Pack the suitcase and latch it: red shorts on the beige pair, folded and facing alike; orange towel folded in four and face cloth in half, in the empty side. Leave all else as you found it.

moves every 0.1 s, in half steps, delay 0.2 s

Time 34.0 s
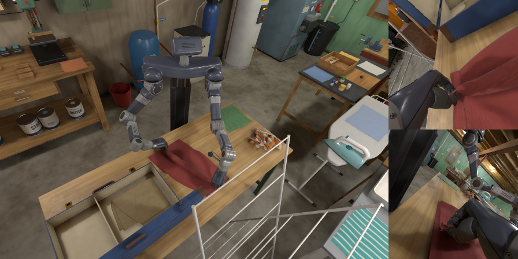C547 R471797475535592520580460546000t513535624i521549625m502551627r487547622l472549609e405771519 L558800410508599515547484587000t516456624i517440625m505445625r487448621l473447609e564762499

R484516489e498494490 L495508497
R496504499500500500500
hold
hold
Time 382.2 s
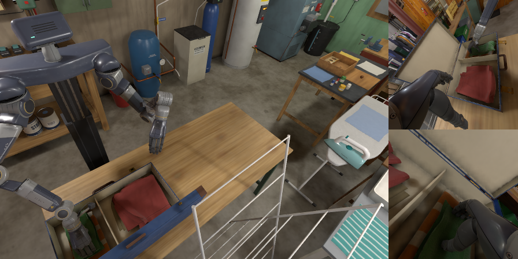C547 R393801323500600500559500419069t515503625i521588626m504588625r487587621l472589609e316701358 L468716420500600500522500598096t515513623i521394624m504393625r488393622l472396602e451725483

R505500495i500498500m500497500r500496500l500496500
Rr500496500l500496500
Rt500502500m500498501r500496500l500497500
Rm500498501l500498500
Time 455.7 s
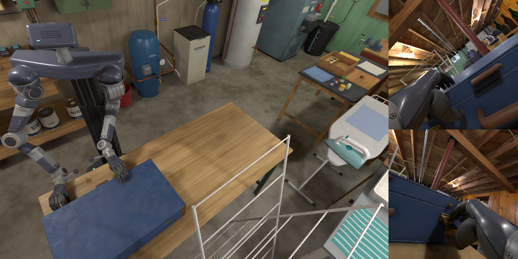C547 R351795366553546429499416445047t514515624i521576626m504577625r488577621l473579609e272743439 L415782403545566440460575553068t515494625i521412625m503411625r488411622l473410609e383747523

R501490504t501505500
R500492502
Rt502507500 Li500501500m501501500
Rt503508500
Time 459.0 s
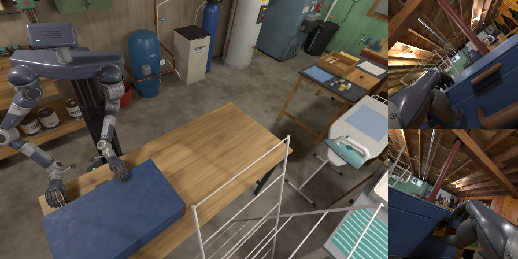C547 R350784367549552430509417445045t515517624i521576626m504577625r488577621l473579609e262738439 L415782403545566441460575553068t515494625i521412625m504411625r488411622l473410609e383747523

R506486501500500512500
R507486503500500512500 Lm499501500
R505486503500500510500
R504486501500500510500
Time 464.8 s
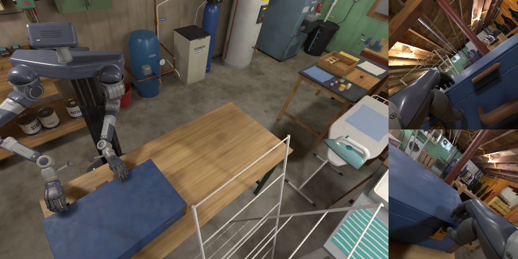C547 R357775360520591464542459419025t515533622i521577626m504570626r488571621l472573609e263713417 L415782403545566440460575553068t515494625i521412625m504412626r488411622l473410609e383747523

Rt499484502
R499508506t499486502
Rt499486502 L500500502
Rt499486502
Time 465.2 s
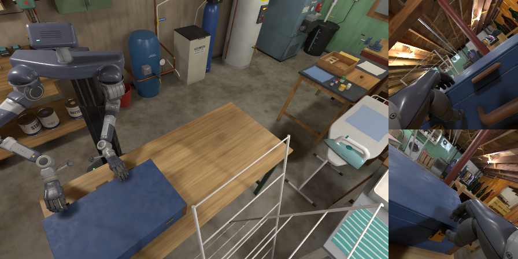C547 R357774359520591464542458419029t515527624i521571625m504570626r488571621l472573609e263712416 L415782403545566440460575553068t515494625i521412625m504412626r488411622l473410609e383747523

Rt500487501
Rt500497500 Li499501500
Rt501507499 L500498502
Rt500510499 L499492506
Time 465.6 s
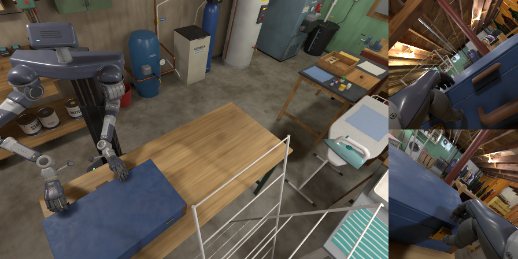C547 R357775360520591464542459419043t514513626i521571625m504570626r488571621l472573609e263713417 L415782403545567441459575553068t515494625i521412626m504411626r488411622l473410609e383747523

L495484509
L495480509i500499500m500499500
Rt500504500 L495482507i501499500e503496508
Rt501504499
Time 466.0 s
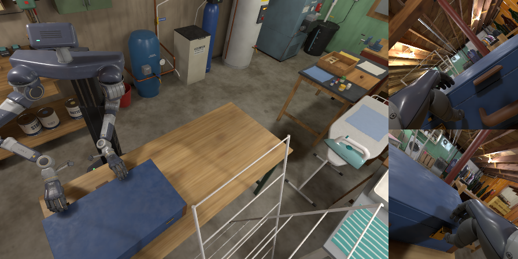C547 R357775360520591464542459419036t515520625i521571625m504570626r488571621l472573609e263713417 L414780404545567441459574553067t515494625i520412626m504412626r488411622l473410609e382746524

Rt501504499
Rt501504499 L502500502
hold
R502498500t501504500 L499500506t500497500i500505500m500506500r500505500l499505500
R506494501502500502500t501505500 L497504519496498499500t500491500i500511500m500512500r500511500l499511500
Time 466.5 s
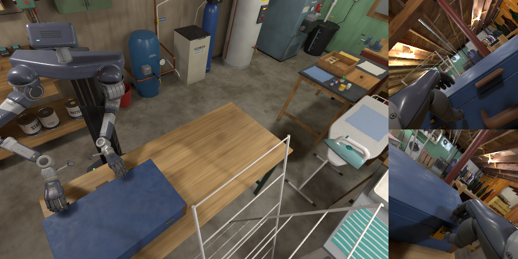C547 R357775360520591464542459419034t515522624i521571625m504570626r488571621l472573609e263713417 L414778404545567441459574553068t515494625i521411626m504411626r488411622l473410609e382746525

R511490502505500503500 L497510531494496499500t500490500i500511500r500511500
R515490504507500505500 L498512535492496499500t500491500i500505500m500505500r500505500l500504500
R515492504507500505500 L498510535492496499500t500498500i500503500m500502500r500503500l500501500
R515490504507500505500t501502499 L498510535494496499500t500502500i500501500
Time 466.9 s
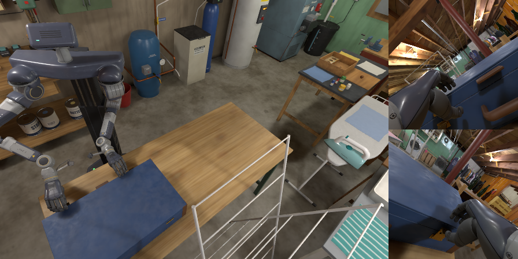C547 R358774360518592466542462418031t515524625i521571625m504570626r488571621l472573609e264711415 L413779409546565439459576550050t515486625i521422626m504422626r488421622l472421609e384745528

R513490502507500505500t500499500 L498512535494496499500t501497499i500504499m500503499r500507500l500506500
R511490504507500503500t500497500 L498512535493496497500t501493499i500505499m500504499r500500499l499500500e502492514
R509490505505502503500 L496510535491496497500t501491498l500499500
R511490504505500505500 L496512535494496499500t500501500i500498500m499499500r500497500
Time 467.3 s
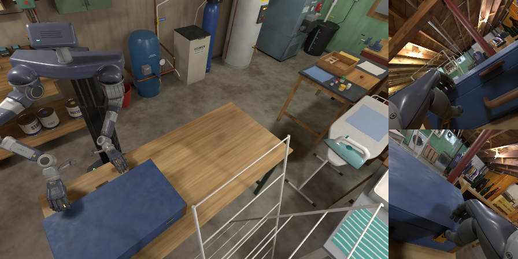C547 R361772360515595472544468416030t515526624i521571625m504570626r488571621l472573609e268705411 L413781416549561437458579544045t515484624i521425625m505424625r488425622l472423609e387743532

R515492504507500505500t500499500 L499512533494496499500i500496501
R523496502509500505500e533472480 L507514527492496501500
R531498501509500505500 L512514522492496501500m500499500
R535498502509500505500 L514516520492496501500
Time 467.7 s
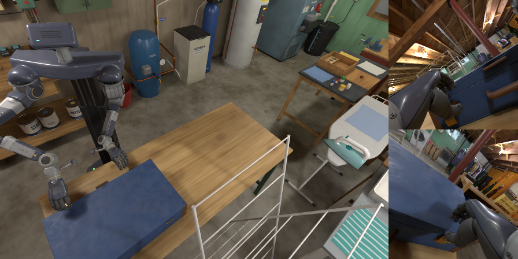C547 R363771361512596476544473414032t515523624i521571625m504570626r488571621l472573609e272701408 L412784423551557436458582539044t515482624i521424625m504424625r488423622l473421609e388741534

R535500504509500505500 L514516520492494501500
R533500502507500505500 L514516520492494501500
R533500502507500505500 L514516520492496501500
R533500502509500505500 L514516520492496501500
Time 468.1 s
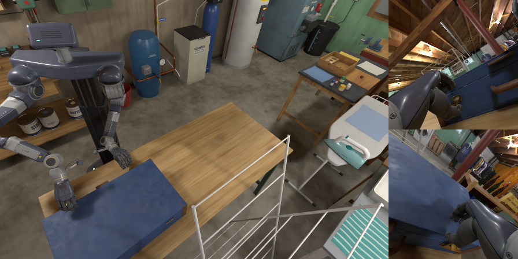C547 R371771361509598483545481413032t515523624i521571625m504570626r488571621l472573609e280697404 L415787427553553434456584532045t515483624i521423626m504423625r488423622l473421609e390742534

R533500502509500505500e541486491 L514516520492496501500
R533500502509500505500e541488493 L514516520494496501500
R529500503509500505500e538494496 L513514518494496503500
R519504503e526498498 L512512510494496503500e495506493
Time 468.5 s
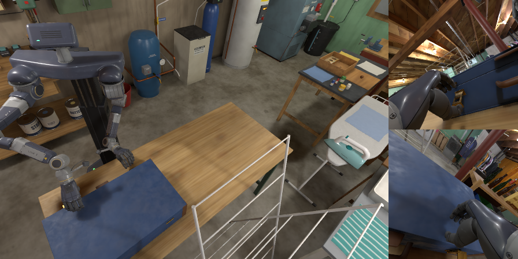C547 R378771361505599490546488412032t515523624i521571625m504570626r488571621l472573609e289695402 L418791431554550432454585526045t515483624i521423626m504423625r488423622l473421609e391743534

R509508503502500502500 L511510502494496503500
R505508503502500502500 L510510500
R507508503502500502500 L511510502496498503500
R507512503502500502500 L511512502496498503500
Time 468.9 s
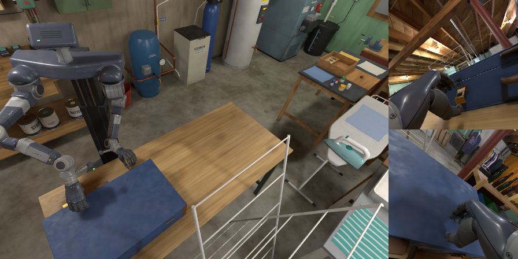C547 R382772362503600494546493411032t515523624i521571625m504570626r488571621l472573609e295694401 L421794433555548432451585521045t515483624i521423626m504423625r488423622l473421609e391744532

R507516505504500501500 L510510500496496503500
R507518505 L510510500496496503500
R507520503502500500500t505501501 L510510500496498501500
R505522503t507502501
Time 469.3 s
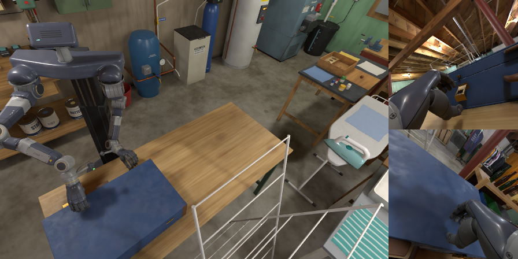C547 R383773362501600496546496411033t511522624i521571625m504570626r488571621l472573609e297694401 L423796433556547432450585518045t515483624i521423626m504423625r488423622l473421609e392745530

R503520504500500500500t509503501
Rt510503501
Rt511503501
Rt512504501
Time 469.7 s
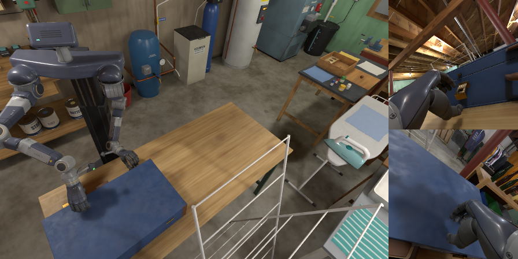C547 R383773362501600498546498411034t510522624i521571625m504570626r488571621l472573609e298694401 L424797433556546431450585516045t515483624i521423626m504423625r488423622l473421609e392746529

Rt512504501
R503522506t513505500 L502502498
Rt513505500 L504502497
Rt514505500
Rt513504500
hold
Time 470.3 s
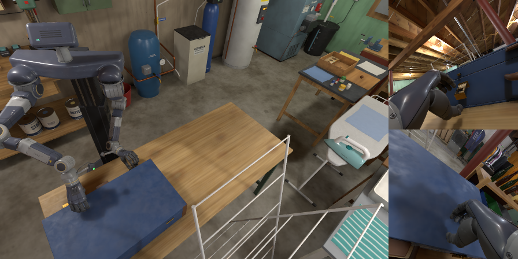C547 R383773362501600498546498411033t513523624i521571625m504570626r488571621l472573609e298694401 L424797433556546431450585516045t515483624i521423626m504423625r488423622l473421609e392746529

Rt509503500
Rt507502500 L505500495498500502500
Rt505501500 L510502488
Rt503500500 L514502485498500502500
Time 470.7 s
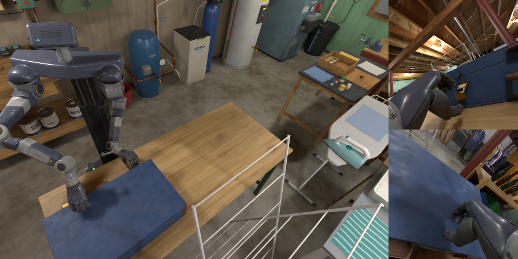C547 R383773362501600498546497411030t520525624i521571625m504570626r488571621l472573609e298694401 L424797433556546431450585516045t515483624i521423626m504423625r488423622l473421609e392746529

Rt502499501 L514502485498500502500
Rt500498501 L512502486496500503500
Rt499498501 L512502486
Rt499497501 L514502485498500502500
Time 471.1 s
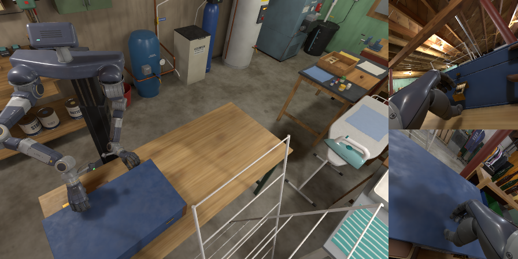C547 R384773362501600498546497411029t521526624i521571625m504570626r488571621l472573609e298694401 L427797430555546431448584515045t515483624i521423626m504423625r488423622l473421609e393747527

Rt498496501 L514502485496500503500
Rt497496501 L508498488498500500500
Rt497495501 L503494495504500499500i500501500
Rt496495501 L500492498
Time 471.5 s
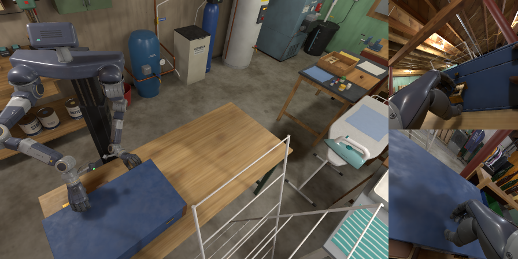C547 R384773362502600498546497411029t519526624i521571625m504570626r488571621l472573609e298694401 L429797427555545430447584513045t515483624i521423626m504423625r488423622l473421609e394749525

Rt496495501 L498492500e490496504
Rt496494501 L498494500
Rt496494501 L500494500t500499500
Rt495493501 L500492500
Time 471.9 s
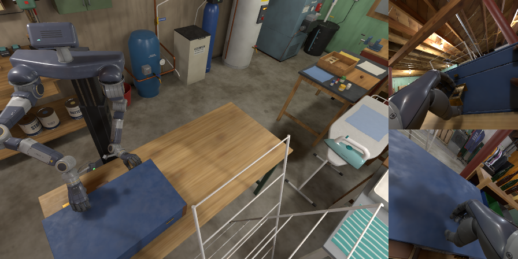C547 R384773362502600498546497411030t518526624i521571625m504570626r488571621l472573609e299694401 L430796426555546430447584514046t515484624i521424626m504423625r488423622l473421609e393748526

L498490500
Rt494493501 L498490502t501496500
L498492502t501495500
Rt494492501 L498492500t501494500
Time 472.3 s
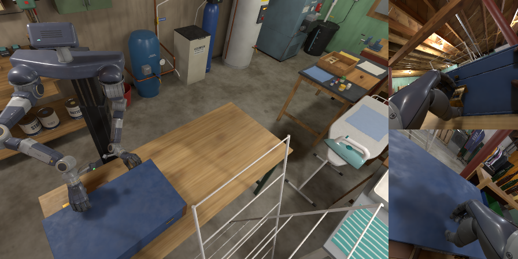C547 R385773362502600498546497411030t517525624i521571625m504570626r488571621l472573609e299694401 L430795426555546430447584514048t514487624i521424626m504423625r488423622l473421609e393748527

L498492500t501493500
Rt494491501 L498492500t502492500
Rt493491501 L500492500t502491500
L500492500
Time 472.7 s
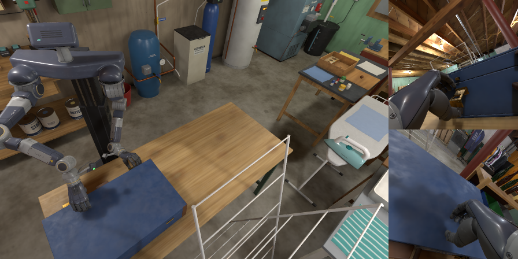C547 R385773362502600498546497411030t516525624i521571625m504570626r488571621l472573609e299694401 L429794427555546430447584514049t514487625i521424626m504423625r488423622l473421609e393747528

Lt502492499
Rt493490501 Lt502493499
Lt502493499
Rt492490502
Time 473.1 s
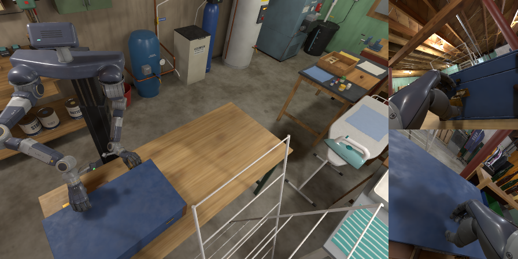C547 R385773362502600498546497411031t516525624i521571625m504570626r488571621l472573609e299694401 L429792427555546430447584514045t514483625i521424626m504423625r488423622l473421609e392746528

Rt492489501 Lt502495500
Rt492489501 Le508502499
Lt502496500e520504501
Le526506500
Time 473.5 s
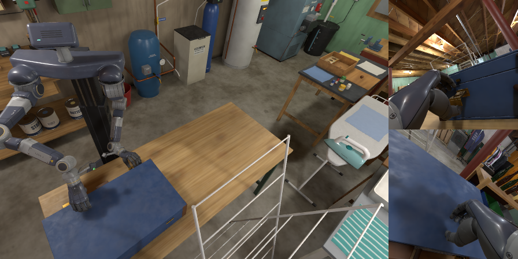C547 R385773362502600498546497411031t516525625i521571625m504570626r488571621l472573609e299694401 L429792427555546430447584514043t515482624i521424626m504423625r488423622l473421609e393746528

Rt492488501 L500496498e524504500
R488522502 L498492500t501497500e519500503
Rt492488500 L498486500e512496508
L496484501502500502500
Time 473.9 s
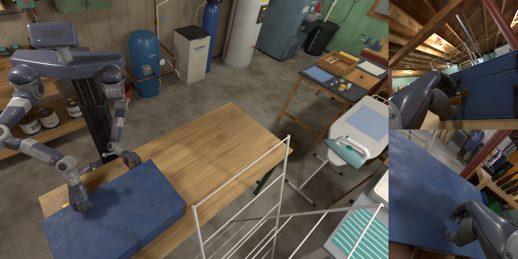C547 R385772362502600498546497411031t516524625i521571625m504570626r488571621l472573609e299694401 L429792427555546430447584514044t515482624i521424626m504423625r488423622l473421609e397747528

Rt492488500 L496484501
L498486502
L498488500502500500500
L498488498506500499500t501497500
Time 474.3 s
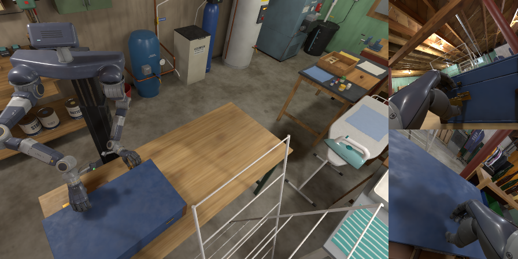C547 R385773362502600498546497411033t514522624i521571625m504570626r488571621l472573609e299694401 L429789427554547431446583515045t515483625i521424626m504423625r488423622l473421609e399746530

L498486498506502499500
Rt496494501 L498486498508502497500t501497499
Rt498496501 L497488496508500497500
Rt499498500 L497488496508500497500
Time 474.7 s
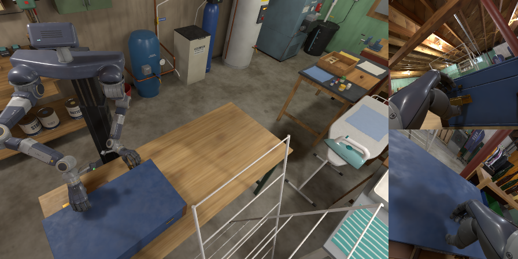C547 R385772362502600498546497411037t512518625i521571625m504570626r488571621l472573609e299694401 L429787427554549432447583518045t515483625i521424626m504423625r488423622l473421609e398745532

Rt500501500 L497488496508502497500
Rt501502500 L497486496510502496500
Rt501503500 L497486496511500496500
Rt502504500 L497488496512500498500
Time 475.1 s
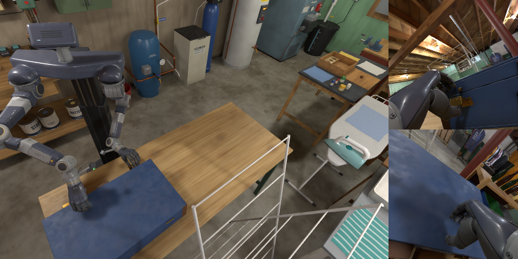C547 R385772362501600498546498411039t511516625i521571625m504570626r488571621l472573609e299694401 L429785427555552434450583523044t515483624i521424626m504423625r488423622l473421609e398744534

Rt502505500 L497490496512500498500t500497500
Rt503506500 L499488494510500496500
Rt503507500 L499488494510502496500
Rt503508500 L499490494512502498500
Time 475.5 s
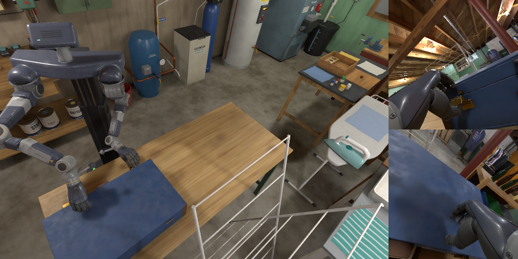C547 R384773362501600498546498411038t512517625i521571625m504570626r488571621l472573609e299694401 L428782426556556439452582530045t515483624i521424626m504423625r488423622l473421609e397742535

Rt504509500 L501490494512500500500t501496500
Rt504510500 L503490493511500502500
Rt505510499 L503490491511500502500
Rt505511499 L503492491510500500500
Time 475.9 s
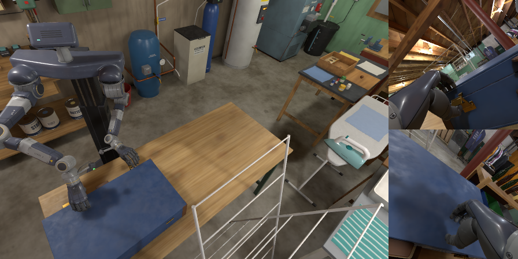C547 R384773363501600498546498411037t513518625i521571625m504570626r488571621l472573609e299694401 L428780425557559443454580537046t515484624i521424626m504423625r488423622l473421609e395742536

Rt505511499 L503492491511500502500t501495500e482496499
Rt505512499 L505492493509500507500e480494499
L507494493507500507500e482496499
Rt506513498 L507496493507500507500t501494500e484498499
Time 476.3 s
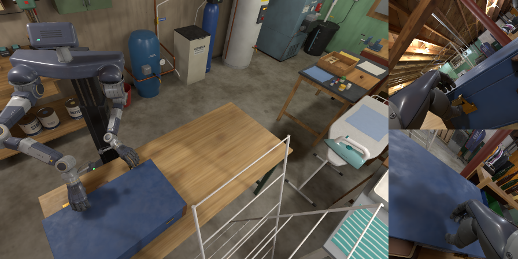C547 R384773363501600498546498411036t513520625i521571625m504570626r488571621l472573609e299694401 L429779424556564448453577543046t515484625i521424626m504423625r488423622l473421609e392741536

Rt506514498 L507496493508500509500t501494499e484498499
L507494491508500509500e483498497
Rt505512498 L507494491508500509500
L505496493508500509500
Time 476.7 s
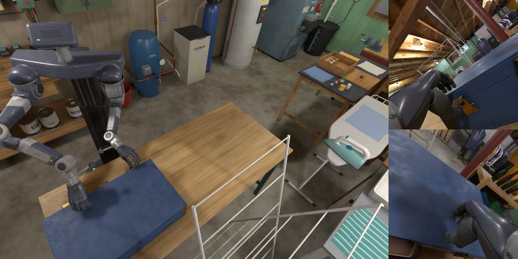C547 R384773363501600498546498411033t514522624i521571625m504570626r488571621l472573609e298694401 L430778423553570452449571547045t515484625i521424626m504423625r488423622l473421609e389740536

L504496497508500509500t500494499
Rt503504500 L504496497507500507500
Rt501501500 L504498497507500507500
Rt500499501 L503496495508500509500
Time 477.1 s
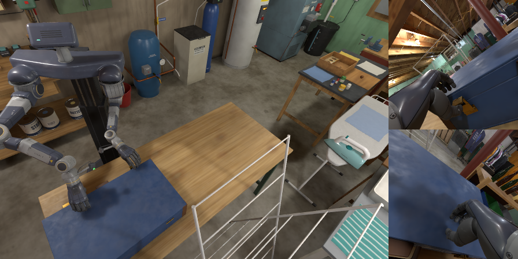C547 R384773362501600498546497411025t517530623i521570625m504570625r488571621l472573609e298694401 L431777422548576456444565551045t515483624i521424626m504423625r488423622l473421609e385740534

Rt500497501m499502500 L504496497508500509500
Rt499495501 L504496497505500507500e495502495
Rt498493502i499501501 L504498497505500507500
Rt498492502 L506498497508500509500e507508493
